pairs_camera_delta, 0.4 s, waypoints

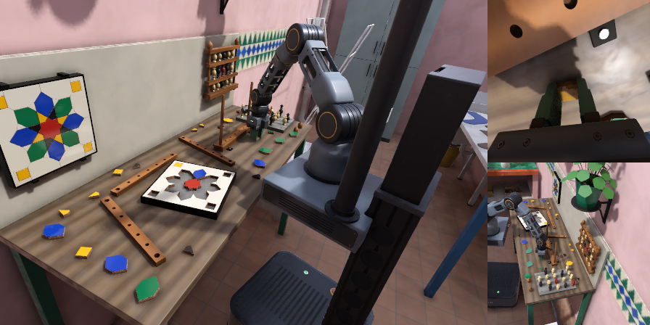R 57 -124 1313, -10 86 50, 63 -34 70, 25. Base. Camera 561, 10 -86 -50

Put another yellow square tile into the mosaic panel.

position x=-33 y=+21 z=-114 rotation rx=+0.7 ry=-6.8 rz=-3.9 grip=-25
